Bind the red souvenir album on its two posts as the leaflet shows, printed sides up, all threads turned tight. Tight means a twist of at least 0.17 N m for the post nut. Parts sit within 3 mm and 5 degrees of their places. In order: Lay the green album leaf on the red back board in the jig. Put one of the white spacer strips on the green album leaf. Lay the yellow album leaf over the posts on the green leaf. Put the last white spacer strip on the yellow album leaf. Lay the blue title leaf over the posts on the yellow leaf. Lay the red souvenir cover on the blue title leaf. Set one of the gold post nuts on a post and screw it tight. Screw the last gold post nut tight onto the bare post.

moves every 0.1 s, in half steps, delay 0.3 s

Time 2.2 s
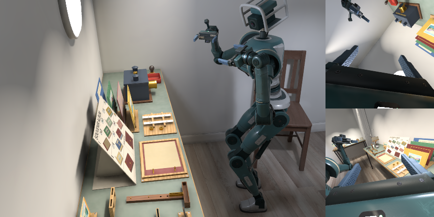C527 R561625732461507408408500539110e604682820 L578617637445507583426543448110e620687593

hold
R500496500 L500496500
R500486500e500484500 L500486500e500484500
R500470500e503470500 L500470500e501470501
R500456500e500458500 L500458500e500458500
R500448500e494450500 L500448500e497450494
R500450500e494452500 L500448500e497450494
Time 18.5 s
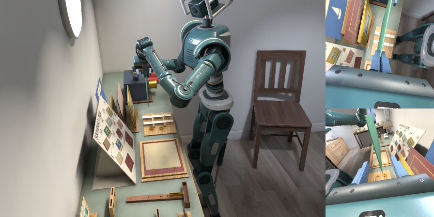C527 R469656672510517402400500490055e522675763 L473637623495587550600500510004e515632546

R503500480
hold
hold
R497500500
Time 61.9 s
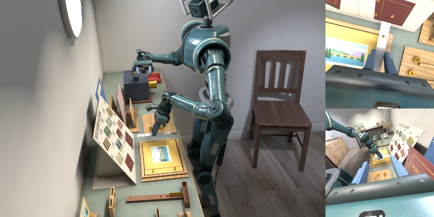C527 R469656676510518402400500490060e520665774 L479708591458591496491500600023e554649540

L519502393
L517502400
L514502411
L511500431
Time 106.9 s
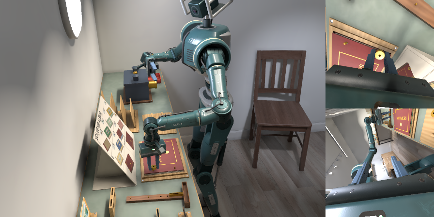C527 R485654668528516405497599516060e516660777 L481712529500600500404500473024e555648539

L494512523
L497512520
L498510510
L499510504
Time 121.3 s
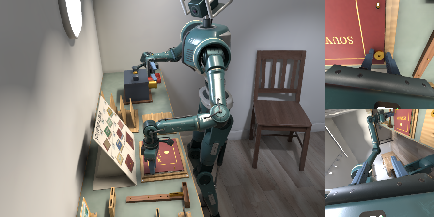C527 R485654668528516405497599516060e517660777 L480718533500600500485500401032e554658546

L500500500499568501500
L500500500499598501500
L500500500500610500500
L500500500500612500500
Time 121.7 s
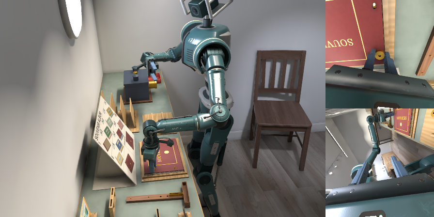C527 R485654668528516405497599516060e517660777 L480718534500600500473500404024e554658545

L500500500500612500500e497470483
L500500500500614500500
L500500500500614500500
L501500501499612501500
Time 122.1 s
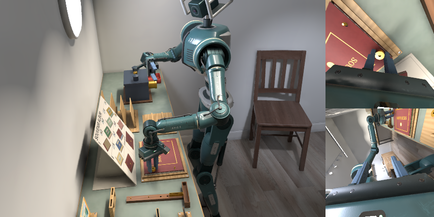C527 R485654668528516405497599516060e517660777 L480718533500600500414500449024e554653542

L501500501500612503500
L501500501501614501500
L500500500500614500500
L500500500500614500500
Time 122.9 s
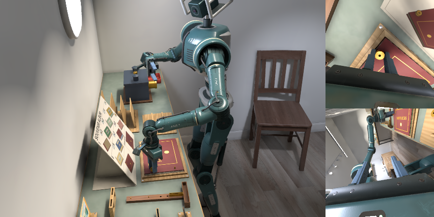C527 R485654668528516405497599516060e517660777 L480718533500600500458500591024e553644538

L500500500501614501500
L500500500499614501500
L500500500499614501500
L500500500499612501500
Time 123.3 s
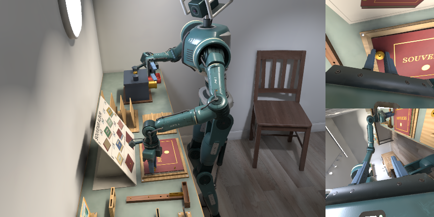C527 R485654668528516405497599516060e517660777 L480718533500600500539500592024e552642537

L500500500501612501500
L500500500501614501500
L500500500500614503500
L500500500499614501500
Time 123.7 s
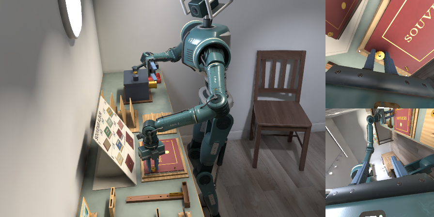C527 R485654668528516405497599516060e517660777 L480718533501600500594500533024e552640536

L500500500499614501500
L500500500501614501500
L500500500501612501500
L500500500501606501500
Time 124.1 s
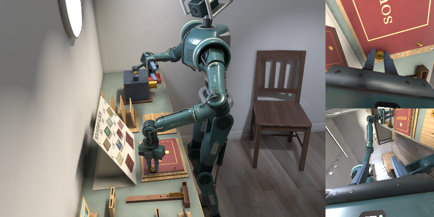C527 R485654668528516405497599516060e517660777 L480718533500600500588499452024e551639536

L500500500501568501500
hold
L499498501500504500500
hold
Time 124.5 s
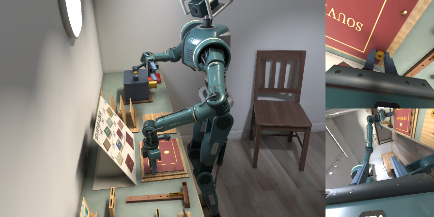C527 R485654668528516405497599516060e517660777 L480718533500600500525500403024e551637535

hold
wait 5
L500498500500484500510
L500498500500464500509
L501498501500432500500
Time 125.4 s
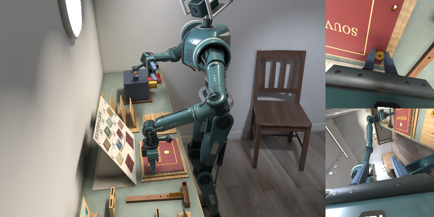C527 R485654668528516405497599516060e517660777 L480718533500600500514500401024e551637535

L500500500500404500500
L500502500500390500500
L500502500501386499500
L500500500501386499500
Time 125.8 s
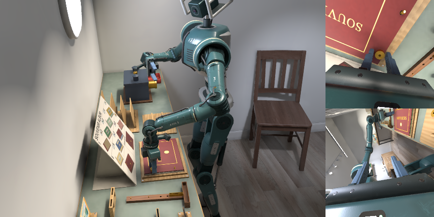C527 R485654668528516405497599516060e517660777 L480718534500600500540500408033e551637535

L500500500499386499500
L500500500499388499500
L501500501501388499500
L500500500501386499500
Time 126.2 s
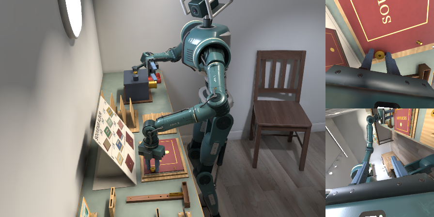C527 R485654668528516405497599516060e517660777 L480718534500600500595500467033e551639536

L500500500500386500500
L500500500499386499500
L500500500501388499500
L500500500500388500500
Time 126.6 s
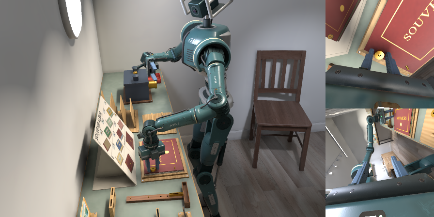C527 R485654668528516405497599516060e517660777 L480718534500600500588500548033e552641536

L500500500500386500500
L500500500501386499500e501506501
L500500500501388499500
L500500500499388499500
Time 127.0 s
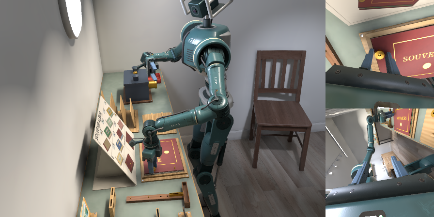C527 R485654668528516405497599516060e517660777 L480718534500600500523500597033e553643537

L500500500500386500500
L500500500500386500500
L500500500501388499500
L500500500501388499500
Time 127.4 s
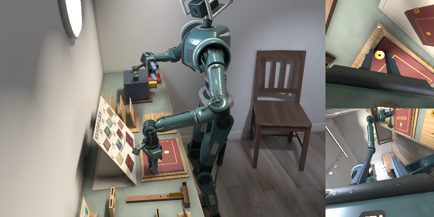C527 R485654668528516405497599516060e516660777 L480718534500600500443500582033e553645538

L499500499500386500500
L500500500500386500500
L500500500500388500500
L500500500500388500500
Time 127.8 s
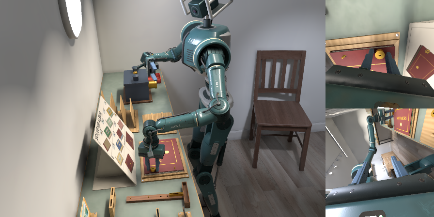C527 R485654668528516405497599516060e516660777 L480718534500600501401500513033e554648539

L500500500500386500500
L500500500501386499500
L499500499501394499500e497520514
L499500499499434499500
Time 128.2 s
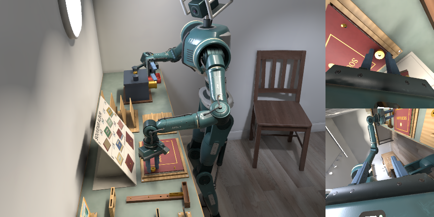C527 R485654668528516405497599516060e516660777 L480718534499600500424499435033e555653542

L500498500499476499500
hold
L500500500
hold
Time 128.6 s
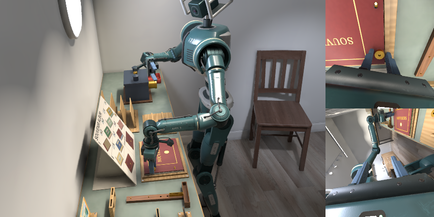C527 R485654668528516405497599516060e516660777 L480718534500600500484500401033e554657545

hold
L501502499
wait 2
L499500499
hold
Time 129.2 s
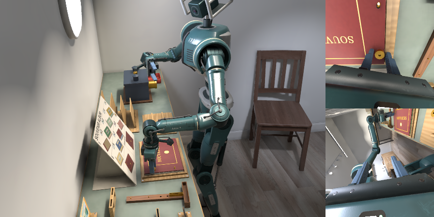C527 R485654668528516405497599516060e516660777 L480718534500600500485500401033e554657545

hold
L501500501500516500468
L500500500500536500500
L500500500500568500500
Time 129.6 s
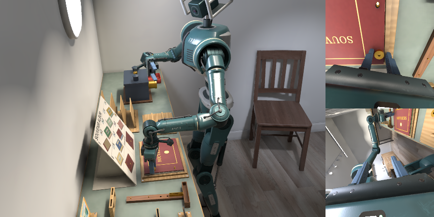C527 R485654668528516405497599516060e516660777 L480718533500600500485500401033e554657545

L500500500500596503500
L500500500500610503500
L500500500500614500500
L500500500499614499500
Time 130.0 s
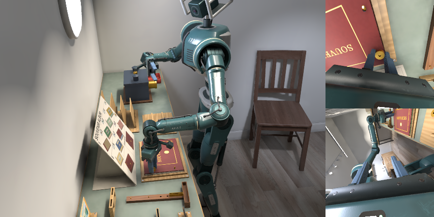C527 R485654668528516405497599516060e516660777 L480718534500600500450500413024e554656544

L500500500500612500500
L500500500500612500500
L500500500500614500500
L501500501499614501500
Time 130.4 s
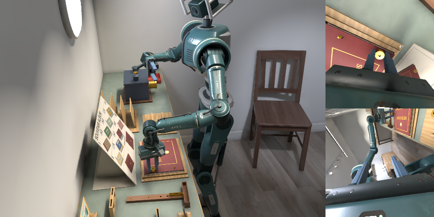C527 R485654668528516405497599516060e516660777 L480719533500600500402500478024e554651541

L501500501500614503500
L501500501501614501500
L500500500500612500500
L500500500500612500500
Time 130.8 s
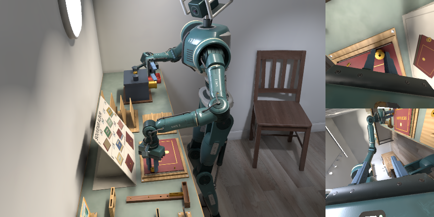C527 R485654668528516405497599516060e516660777 L480718533500600500418500558024e553647539

L500500500500614500500
L500500500500614500500
L501500501500614500500
L501500501499612501500
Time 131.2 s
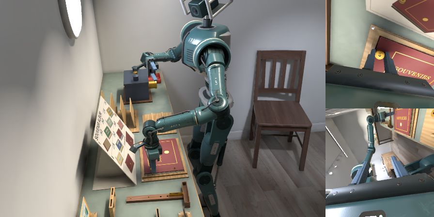C527 R485654668528516405497599516060e516660777 L480718533500600500488500599024e553644537

L500500500500612503500
L500500500500614500500
L500500500500614500500
L500500500500614500500
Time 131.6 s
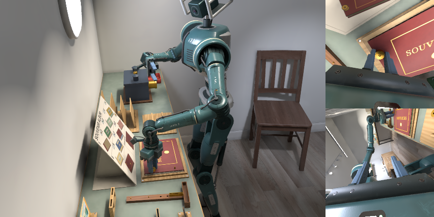C527 R485654668528516405497599516060e516660777 L480719533500600500565500576024e552642537

L500500500500612500500
L500500500500612503500
L500500500500614503500
L500500500500614500500
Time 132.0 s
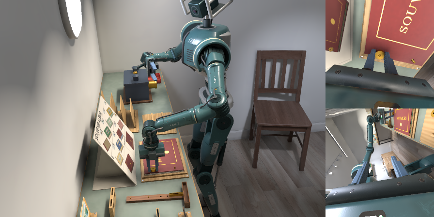C527 R485654668528516405497599516060e516660777 L480719533501600500600499502024e551640536

L500500500500614500500
L500500500499614501500
L500500500500606503500
L500500500501566501500
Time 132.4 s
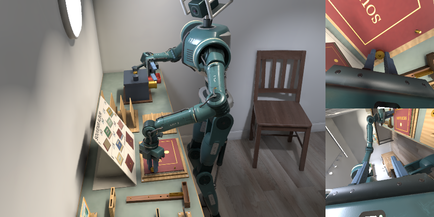C527 R485654668528516405497599516060e516660777 L480719533500600500569500427024e551639535

L500500500500524500500
hold
hold
L500500500500484500510
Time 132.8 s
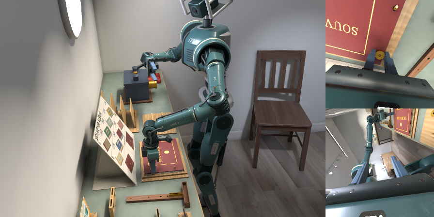C527 R485654668528516405497599516060e516660777 L480719533500600500515500401024e551637535

L500500500500464500508
L500500500500432500500
L500500500501404499500
L501500501501390499500
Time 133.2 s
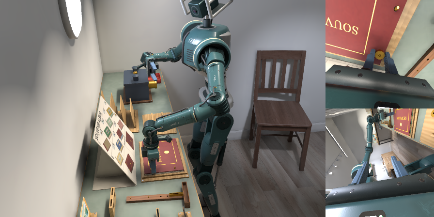C527 R485654668528516405497599516060e516660777 L480719533500600500522500403030e551637535

L501500501500388500500
L500500500499388499500
L500500500501386499500
L500500500501386499500
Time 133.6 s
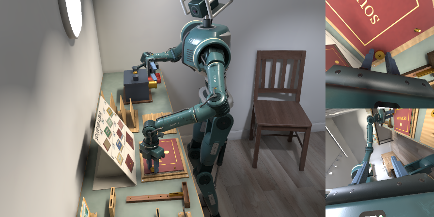C527 R485654668528516405497599516060e516660777 L480719533500600500580500440032e551638535

L500500500499388499500
L499500499499388499500
L500500500500386500500
L500500500500386500500e501502501
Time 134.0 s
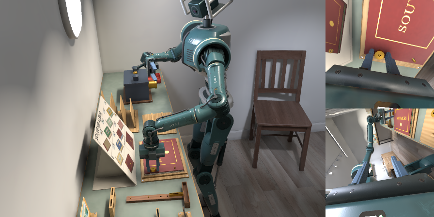C527 R485654668528516405497599516060e516660777 L480719533500600500598500519032e552640536

L500500500501386499500
L500500500501386499500
L500500500500388500500
L500500500500388500500
